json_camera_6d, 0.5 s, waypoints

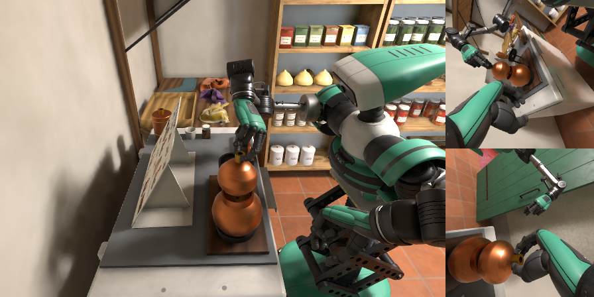R 50 14 729, -36 89 27, 59 44 -68, 18, tips 15 29 124, 24 60 125, 6 63 126, -10 43 56, -22 42 51. L 201 202 548, -40 82 40, 29 53 -80, 22, tips 15 -28 124, 24 -65 125, 7 -65 125, -10 -40 66, -21 -39 60. Base. Camera 1564, 0 -83 -55
{"right": {"position": [0.050, 0.014, 0.729], "rotation": [0.722, 0.087, 0.686, 0.591, 0.439, -0.677], "gripper": 0.018, "thumb": [0.015, 0.029, 0.124], "index": [0.024, 0.060, 0.125], "middle": [0.006, 0.063, 0.126], "ring": [-0.010, 0.043, 0.056], "little": [-0.022, 0.042, 0.051]}, "left": {"position": [0.201, 0.202, 0.548], "rotation": [0.869, 0.206, 0.450, 0.286, 0.532, -0.797], "gripper": 0.022, "thumb": [0.015, -0.028, 0.124], "index": [0.024, -0.065, 0.125], "middle": [0.007, -0.065, 0.125], "ring": [-0.010, -0.040, 0.066], "little": [-0.021, -0.039, 0.060]}, "base": [0.000, 0.000, 0.000]}

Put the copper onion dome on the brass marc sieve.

{"right": {"position": [0.054, 0.017, 0.730], "rotation": [0.714, 0.114, 0.691, 0.591, 0.430, -0.682], "gripper": 0.003, "thumb": [0.015, 0.043, 0.120], "index": [0.023, 0.054, 0.123], "middle": [0.006, 0.055, 0.122], "ring": [-0.010, 0.043, 0.056], "little": [-0.021, 0.041, 0.051]}, "left": {"position": [0.201, 0.201, 0.548], "rotation": [0.869, 0.206, 0.450, 0.286, 0.532, -0.797], "gripper": 0.021, "thumb": [0.015, -0.028, 0.124], "index": [0.024, -0.065, 0.125], "middle": [0.007, -0.065, 0.125], "ring": [-0.010, -0.040, 0.065], "little": [-0.021, -0.039, 0.059]}, "base": [0.000, 0.000, 0.000]}
